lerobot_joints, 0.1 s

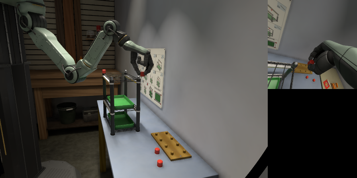R joints 17 40 101 12 -99 -10, 741 -139 360, 12 1 -99, 99 -1 12, 14, tips 19 40 148, 31 72 149, 8 74 149, -13 52 68. Torso joints 659. Base. Camera 785 -1017 476, -9 97 -23, 99 10 2
{"j1.pos": 17.3, "j2.pos": 40.4, "j3.pos": 101.2, "j4.pos": 12.2, "j5.pos": -98.7, "j6.pos": -10.2, "grip.pos": 12, "thumb_x.pos": 19.4, "thumb_y.pos": 39.8, "thumb_z.pos": 148.0, "index_x.pos": 30.6, "index_y.pos": 72.3, "index_z.pos": 149.4, "middle_x.pos": 7.7, "middle_y.pos": 73.7, "middle_z.pos": 149.2, "ring_x.pos": -13.4, "ring_y.pos": 51.9, "ring_z.pos": 67.7, "t1.pos": 658.9, "forward.pos": 0.0, "left.pos": 0.0, "turn_left.pos": 0.0}

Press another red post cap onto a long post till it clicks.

{"j1.pos": 12.5, "j2.pos": 39.6, "j3.pos": 106.3, "j4.pos": 4.8, "j5.pos": -103.0, "j6.pos": -3.8, "grip.pos": 0, "thumb_x.pos": 20.5, "thumb_y.pos": 53.1, "thumb_z.pos": 144.1, "index_x.pos": 29.5, "index_y.pos": 66.5, "index_z.pos": 147.7, "middle_x.pos": 7.5, "middle_y.pos": 67.1, "middle_z.pos": 146.5, "ring_x.pos": -13.4, "ring_y.pos": 52.0, "ring_z.pos": 67.7, "t1.pos": 658.9, "forward.pos": 0.1, "left.pos": 0.0, "turn_left.pos": 0.0}
